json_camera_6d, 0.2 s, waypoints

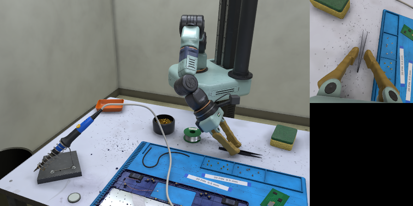R 225 125 803, 62 78 10, -38 41 -83, 16. Camera 486, -1 -90 -44
{"arm": {"position": [0.225, 0.125, 0.803], "rotation": [0.684, -0.476, -0.554, -0.384, 0.411, -0.827], "gripper": 0.016}}

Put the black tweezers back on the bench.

{"arm": {"position": [0.213, 0.123, 0.806], "rotation": [0.589, -0.579, -0.563, -0.384, 0.413, -0.826], "gripper": 0.016}}
